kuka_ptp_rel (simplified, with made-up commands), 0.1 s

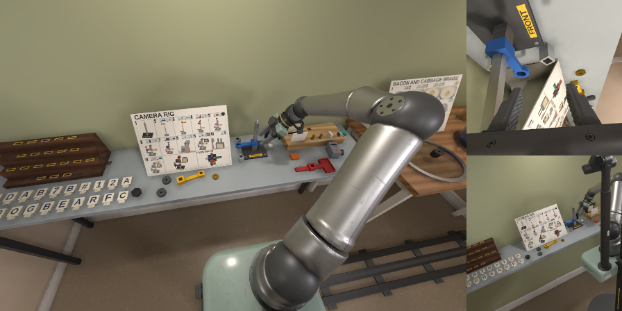R joints 58 45 47 97 9 55 76, 554 -93 160, 11 62 -78, -98 18 0, 53. Torso joints 534. Base. Camera 8 137 721, 64 -11 -76, -17 -99 0

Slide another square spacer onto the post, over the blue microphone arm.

PTP_REL {A1 -1.90, A2 -0.53, A3 -0.47, A4 2.70, A5 0.84, A6 -4.49, A7 1.58}
